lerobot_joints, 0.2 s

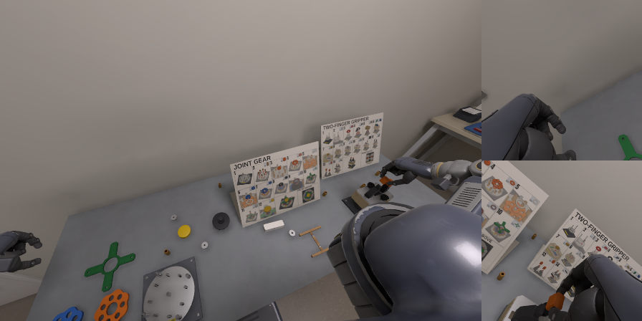R joints 98 54 -26 62 66 -93 -63, 270 -687 233, 16 -1 -99, 99 -1 16, 8, tips 15 31 124, 16 62 125, 7 45 63, -10 43 56, -22 42 51. L joints 82 27 -37 116 38 -91 -14, 405 438 253, 17 3 -99, -97 -17 -17, 14, tips 15 -26 124, 15 -68 125, 7 -43 74, -10 -40 66, -22 -39 59. Torso joints 663. Base. Head -20 46. Camera 107 -29 726, 65 -24 -72, -34 -94 0
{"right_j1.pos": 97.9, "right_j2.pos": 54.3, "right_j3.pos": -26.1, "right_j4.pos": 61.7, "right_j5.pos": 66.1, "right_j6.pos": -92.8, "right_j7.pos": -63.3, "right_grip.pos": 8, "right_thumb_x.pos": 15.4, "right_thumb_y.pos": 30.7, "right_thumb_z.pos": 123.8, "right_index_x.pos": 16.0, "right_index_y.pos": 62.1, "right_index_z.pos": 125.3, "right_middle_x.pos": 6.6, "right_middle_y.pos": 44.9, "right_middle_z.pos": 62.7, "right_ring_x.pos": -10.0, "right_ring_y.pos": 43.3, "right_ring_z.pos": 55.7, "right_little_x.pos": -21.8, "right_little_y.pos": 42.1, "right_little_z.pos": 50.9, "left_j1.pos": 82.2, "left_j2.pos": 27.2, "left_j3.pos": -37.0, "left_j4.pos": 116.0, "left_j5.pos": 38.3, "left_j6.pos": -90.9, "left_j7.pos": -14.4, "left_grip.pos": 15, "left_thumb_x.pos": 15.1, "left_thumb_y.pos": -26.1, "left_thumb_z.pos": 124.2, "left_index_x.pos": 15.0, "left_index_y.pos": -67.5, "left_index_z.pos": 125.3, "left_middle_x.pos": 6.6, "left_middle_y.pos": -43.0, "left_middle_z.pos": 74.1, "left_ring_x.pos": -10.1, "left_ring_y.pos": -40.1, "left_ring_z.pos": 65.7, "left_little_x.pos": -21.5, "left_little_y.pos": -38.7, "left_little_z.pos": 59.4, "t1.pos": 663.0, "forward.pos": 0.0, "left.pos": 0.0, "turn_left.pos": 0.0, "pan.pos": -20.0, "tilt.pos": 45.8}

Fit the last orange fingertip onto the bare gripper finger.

{"right_j1.pos": 97.9, "right_j2.pos": 54.1, "right_j3.pos": -26.2, "right_j4.pos": 61.2, "right_j5.pos": 65.8, "right_j6.pos": -92.4, "right_j7.pos": -63.8, "right_grip.pos": 0, "right_thumb_x.pos": 16.1, "right_thumb_y.pos": 43.3, "right_thumb_z.pos": 120.3, "right_index_x.pos": 17.5, "right_index_y.pos": 49.8, "right_index_z.pos": 121.5, "right_middle_x.pos": 6.6, "right_middle_y.pos": 44.9, "right_middle_z.pos": 62.6, "right_ring_x.pos": -10.1, "right_ring_y.pos": 43.5, "right_ring_z.pos": 55.4, "right_little_x.pos": -21.4, "right_little_y.pos": 42.2, "right_little_z.pos": 51.1, "left_j1.pos": 82.2, "left_j2.pos": 27.2, "left_j3.pos": -37.0, "left_j4.pos": 116.0, "left_j5.pos": 38.3, "left_j6.pos": -90.9, "left_j7.pos": -14.4, "left_grip.pos": 15, "left_thumb_x.pos": 15.2, "left_thumb_y.pos": -25.9, "left_thumb_z.pos": 124.2, "left_index_x.pos": 14.6, "left_index_y.pos": -67.1, "left_index_z.pos": 125.1, "left_middle_x.pos": 6.6, "left_middle_y.pos": -43.2, "left_middle_z.pos": 74.3, "left_ring_x.pos": -10.2, "left_ring_y.pos": -40.2, "left_ring_z.pos": 65.5, "left_little_x.pos": -21.3, "left_little_y.pos": -38.6, "left_little_z.pos": 59.4, "t1.pos": 663.0, "forward.pos": 0.0, "left.pos": 0.0, "turn_left.pos": 0.0, "pan.pos": -20.0, "tilt.pos": 45.8}
